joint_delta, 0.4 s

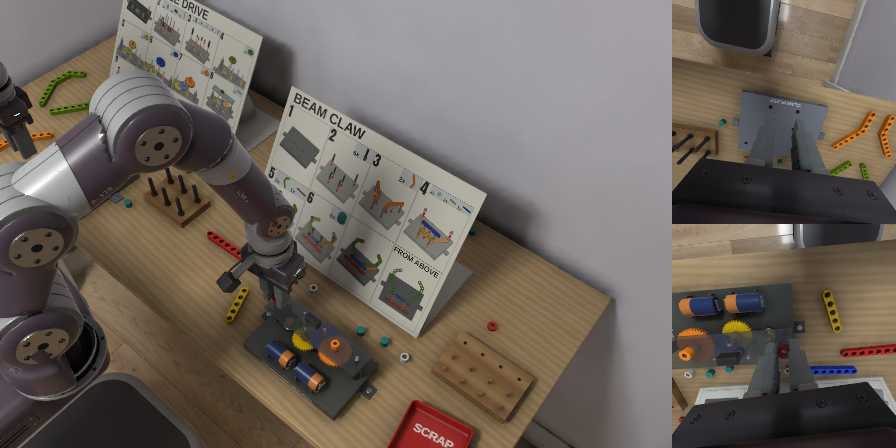R joints 16 18 38 101 0 22 -22, 381 -282 98, 0 0 -100, -10 99 0, 17. L joints 26 -1 36 121 0 23 -26, 291 300 156, 0 0 -100, -1 100 0, 23. Torso joints 646. Base. Camera -15 -738 1029, 49 40 -78, 64 -77 0

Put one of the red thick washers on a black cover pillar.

R501512507494500486499484 L500500500500500500501500 B500500500
